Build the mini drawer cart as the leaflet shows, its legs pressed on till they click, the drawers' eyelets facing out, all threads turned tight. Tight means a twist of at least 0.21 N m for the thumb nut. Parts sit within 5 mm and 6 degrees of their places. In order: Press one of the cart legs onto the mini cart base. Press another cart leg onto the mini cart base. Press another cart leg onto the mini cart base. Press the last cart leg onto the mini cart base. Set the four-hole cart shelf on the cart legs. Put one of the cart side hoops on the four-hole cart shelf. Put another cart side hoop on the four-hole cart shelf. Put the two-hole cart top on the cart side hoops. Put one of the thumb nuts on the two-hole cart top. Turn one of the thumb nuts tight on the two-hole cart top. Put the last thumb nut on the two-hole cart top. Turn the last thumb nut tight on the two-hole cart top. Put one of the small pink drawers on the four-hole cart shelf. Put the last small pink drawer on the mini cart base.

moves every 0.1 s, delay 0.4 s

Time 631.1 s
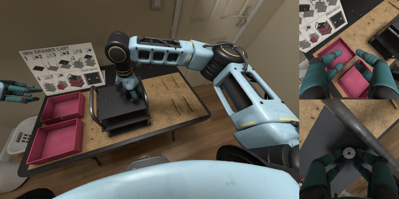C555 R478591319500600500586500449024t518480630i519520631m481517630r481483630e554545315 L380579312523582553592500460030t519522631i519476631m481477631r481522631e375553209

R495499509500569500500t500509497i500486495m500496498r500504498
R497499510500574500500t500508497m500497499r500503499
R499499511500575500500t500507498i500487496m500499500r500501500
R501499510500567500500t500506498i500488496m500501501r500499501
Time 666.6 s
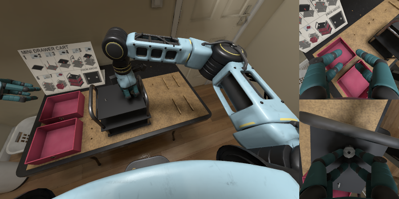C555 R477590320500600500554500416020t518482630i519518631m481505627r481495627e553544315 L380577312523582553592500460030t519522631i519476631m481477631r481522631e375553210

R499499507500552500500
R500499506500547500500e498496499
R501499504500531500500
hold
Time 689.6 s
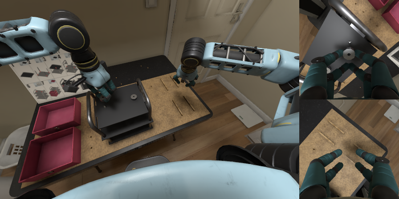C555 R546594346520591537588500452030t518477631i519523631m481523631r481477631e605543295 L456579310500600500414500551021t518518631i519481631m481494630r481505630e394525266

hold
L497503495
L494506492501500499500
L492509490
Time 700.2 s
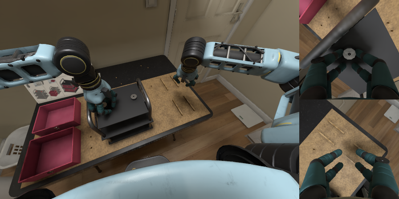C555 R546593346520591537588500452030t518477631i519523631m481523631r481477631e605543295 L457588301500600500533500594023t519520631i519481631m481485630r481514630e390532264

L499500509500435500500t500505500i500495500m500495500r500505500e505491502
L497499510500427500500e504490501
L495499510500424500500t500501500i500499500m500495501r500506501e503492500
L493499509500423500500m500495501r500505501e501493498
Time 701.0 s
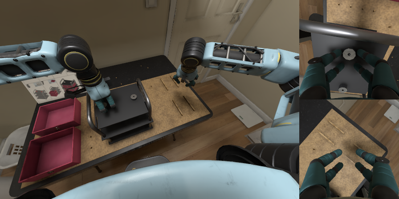C555 R546594346520591537588500452030t518477631i519523631m481523631r481477631e605543295 L455588306500600500433500574033t519525631i519476631m481479630r481521630e391529264

Lm500499500r500501500
hold
hold
Lt500495500i500505500m500505500r500496500
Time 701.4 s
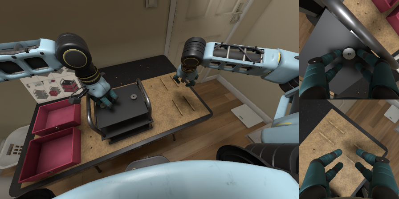C555 R546593346520591537588500452030t518477631i519523631m481523631r481477631e605543295 L454588307500600500411500545033t519525631i519475631m481476631r481523631e391528264

hold
Lt500495500r500496500
hold
Lt500494498i500510497m500509497r500491497
Lt500492497i500513496m500512496r500488496
L501500498500510500500t500494498i500510497m500509497r500491497
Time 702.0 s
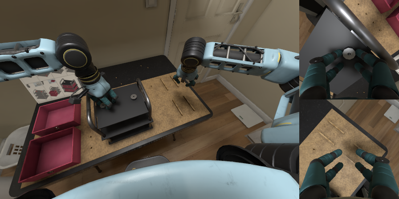C555 R546593346520591537588500452030t518477631i519523631m481523631r481477631e605543295 L454588307500600500411500545025t519520631i519479631m481480631r481520631e391528264

L504500496500530500500m500504499r500496499
L506500493501550500500i500508498m500500501r500500501e501504503
L507499491501565500500t500496499i500507498m500498501r500502501e500505503
L506499489501572500500e499506502
L504500487500576500500e498508501
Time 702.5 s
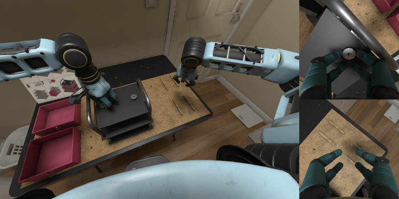C555 R546593346520591537588500452030t518477631i519523631m481523631r481477631e605543295 L454588307500600500413500549022t519518631i519481631m481490628r481511628e391528264

L502500488500572500500i500506499m500498501r500502501e496508499
L500500489500563500500e496507498
L499500491500546500500i500506498
L499499494500528500500t500496499
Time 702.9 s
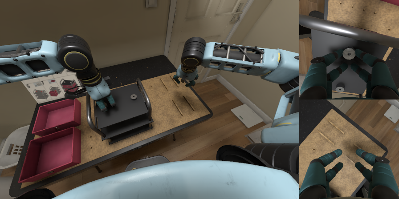C555 R546594346520591537588500452030t518477631i519523631m481523631r481477631e605543295 L456588305500600500463500593022t519519631i519481631m481489629r481512629e391530264

Lt500497499i500504498m500498500r500502500
Lt500498499i500503499m500497500
Lt500498500r500503501
Lt500496499i500506499m500501500r500499500
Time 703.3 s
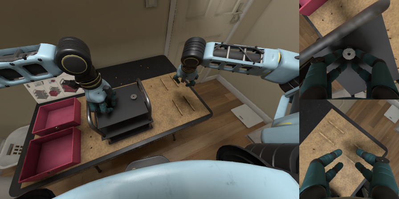C555 R546593346520591537588500452030t518477631i519523631m481523631r481477631e605543295 L457588302500600500526500596022t519519631i519481631m481487629r481513629e390532264

Lt500492498i500511497m500507498r500494498
L500500500500495500500t500496499i500506499m500504499r500496499
L500500501500485500500t500501500i500499500m500499500r500501500
L500500504500469500500t500503500i500497500m500494501r500506501
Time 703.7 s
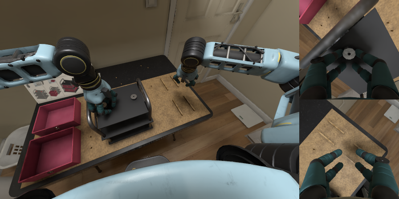C555 R546593346520591537588500452030t518477631i519523631m481523631r481477631e605543295 L457588301500600500533500594023t519519631i519480631m481485630r481515630e390532264

L500500507500450500500t500505500i500495500m500492501r500508501e505494503
L499500509500436500500m500493501e505491502
L497499510500427500500i500498500m500494501r500505501
L495499510500424500500i500499500m500495501r500505501
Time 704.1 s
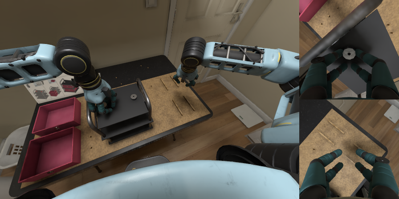C555 R546593346520591537588500452030t518477631i519523631m481523631r481477631e605543295 L457588302500600500521500598025t519520631i519480631m481487629r481514629e390532264

L493499509500422500500m500495501e501493498
L492500507500434500500r500504501
L495500504500457500500
L497500501
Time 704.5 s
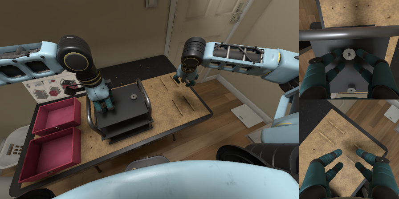C555 R546593346520591537588500452030t518477631i519523631m481523631r481477631e605543295 L456588305501600500450500587032t519524631i519476631m481480630r481520630e391530264

hold
hold
Lt499501500
hold
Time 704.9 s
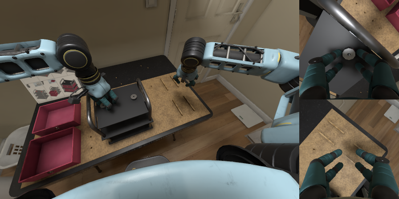C555 R546593346520591537588500452030t518477631i519523631m481523631r481477631e605543295 L454588307500600500411500546032t519524631i519476631m481476631r481524631e391528264

Lt500495500i500505500m500504500r500495500
Lt500495500
Lt500495500i500505500m500504500r500495500
Li500503499r500497499
Lt500494498i500510497m500508498r500491497
Lt500491496i500516494m500514495r500486495
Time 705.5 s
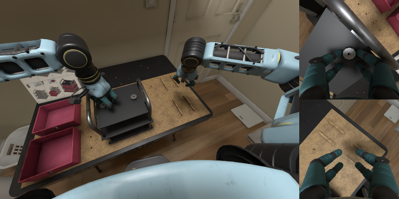C555 R546594346520591537588500452030t518477631i519523631m481523631r481477631e605543295 L454588307500600500411500545026t519521631i519479631m481479631r481521631e391528264

L501499498500510500500t500491496
L504499496500530500500t500494498i500510497m500504499r500496499
L506499493501550500500t500495499i500509498m500498501r500502501e501504503
L507499491501565500500i500508498m500496502r500504502e501505503
L506499489501572500500i500509497m500498501r500502501e500505502
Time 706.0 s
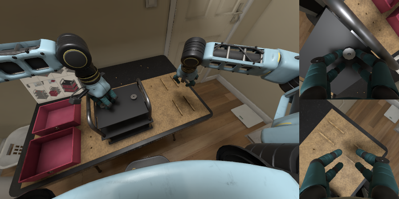C555 R546594346520591537588500452030t518477631i519523631m481523631r481477631e605543295 L454588307500600500411500545022t518519630i519481631m481488628r481511628e391528264

L504499488500576500500i500510497e498507501
L501499488500572500500e498507500
L500499489500563500500
L499500491500546500500i500509497
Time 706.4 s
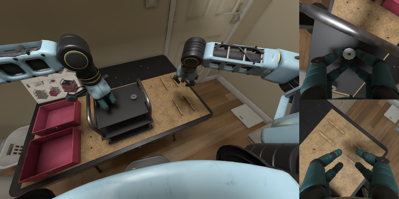C555 R546593346520591537588500452030t518477631i519523631m481523631r481477631e605543295 L456588305500600500445500583023t518519631i519481631m481489628r481510628e391530264

L499499495500528500500m500499500r500501500
Lt500495499i500508498
Lt500497499i500505498m500496501r500504501
hold
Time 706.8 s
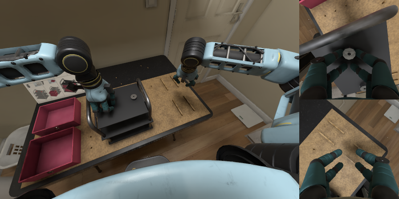C555 R546593346520591537588500452030t518477631i519523631m481523631r481477631e605543295 L457588302501600500516500599023t518519631i519481631m481489628r481510628e390532264

hold
hold
L500500500501490500500t500498500i500503499m500500501r500500501
L501500502501478500500t500500501i500500501m500501500r500499500
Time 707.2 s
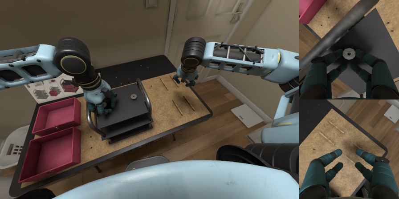C555 R546593346520591537588500452030t518477631i519523631m481523631r481477631e605543295 L456588301500600500533500594023t519519631i519480631m481487629r481512629e390532264

L500500505500459500500t500502500i500498500m500499500r500501500e504494502
L500499508500442500500t500504500i500496500m500496500r500504500e505493503
L498499510500430500500i500496500m500496500r500504500e505491502
L496499510500425500500i500497500m500495500r500506500e504492501
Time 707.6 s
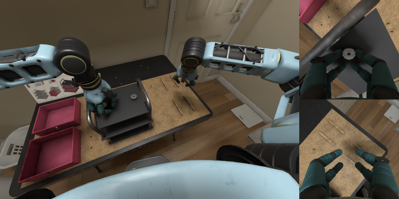C555 R546593346520591537588500452030t518477631i519523631m481523631r481477631e605543295 L457588302501600500525500597024t518520631i519480631m481485630r481514630e390532264

L494500509500423500500m500495501r500506501e502492499
L492500508500426500500t500501500m500495501r500506501e501493498
L493499505500445500500m500496501r500505501
L496499502500468500500m500497501
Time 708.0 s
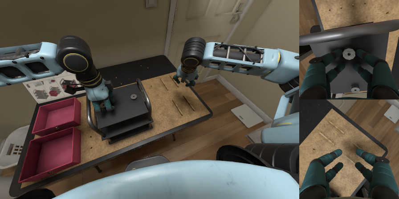C555 R546594346520591537588500452030t518477631i519523631m481523631r481477631e605543295 L456588305500600500459500591031t518524631i519476631m481482630r481517630e391530264

hold
hold
Lm500499500
hold
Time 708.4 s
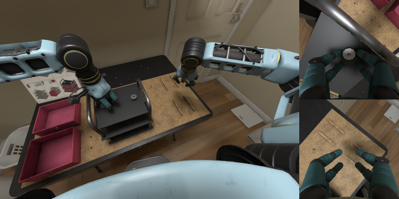C555 R546594346520591537588500452030t518477631i519523631m481523631r481477631e605543295 L454588307500600500412500548033t518524631i519476631m481477631r481523631e391528264

Lt500495500i500505500m500505500r500496501
hold
Lt500495500i500505500r500496500
Lt500498499i500504499m500503499r500497499
Lt500493498i500510497m500509497r500490497
Lt500489496i500517494m500515494r500484494
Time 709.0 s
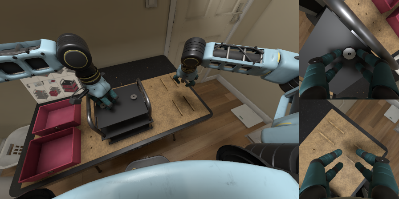C555 R546594346520591537588500452030t518477631i519523631m481523631r481477631e605543295 L454588307500600500410500544029t518522631i519477631m481478631r481523631e391528264

L500500499500503500500t500487495i500519492m500517493r500483493
L502500497500520500500m500511495r500489495
L505500495500541500500t500488496i500518493m500505498r500495498
L506499492500559500500t500490497i500515495m500501500r500499500e501505503
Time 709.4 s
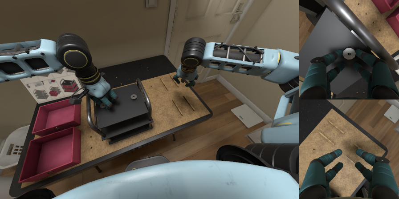C555 R546594346520591537588500452030t518477631i519523631m481523631r481477631e605543295 L454588307500600500410500544023t518520631i519480631m481487629r481513629e391528264

L506499490500569500500t500491498m500500501r500500501e500505502
L505499488500574500500t500492498i500513496m500499501r500501501e499505501
L503500487500575500500t500493498i500512496m500498501r500502501e497507500
L501500488500568500500t500494499i500509498m500496502r500504502e496507499
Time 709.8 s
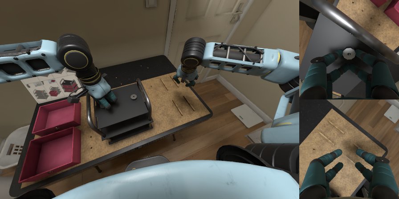C555 R546594346520591537588500452030t518477631i519523631m481523631r481477631e605543295 L455588306500600500430500571022t518519630i519480631m481494626r481507626e391529264

L499500490500556500500t500495499i500507498m500495502r500505502e496506498
L499499493500537500500t500496499i500506499m500494502r500506502
Lt500497499i500505499m500495502r500505502
Li500504499m500496501r500505501
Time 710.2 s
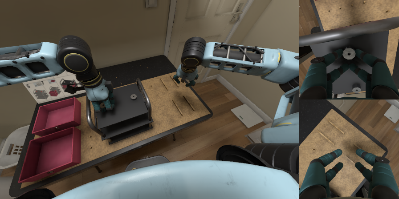C555 R546594346520591537588500452030t518477631i519523631m481523631r481477631e605543295 L457588303500600500501500600023t519520631i519480631m481492628r481509628e390531264

Lt500498499m500497501
hold
Lt500495499i500508498m500502500r500498500
L500500499500499500500t500495499m500503499r500496499
